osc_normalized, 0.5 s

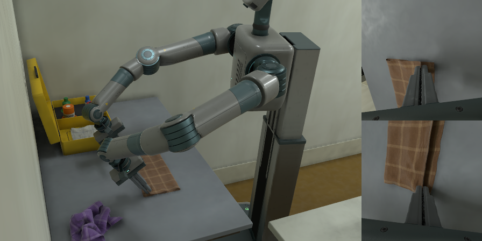R 594 -8 29, -52 -13 -85, 82 22 -53, 2. L 517 260 26, -52 -15 -84, 81 22 -54, 2. Base. Camera 572 1495 1045, -12 -86 -49, -99 12 4

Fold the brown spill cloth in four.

[0.024, 0.012, -0.003, -0.024, 0.093, 0.010, 0.95, 0.021, 0.002, -0.001, -0.050, 0.191, -0.006, 0.95, 0.000, 0.000, 0.000]
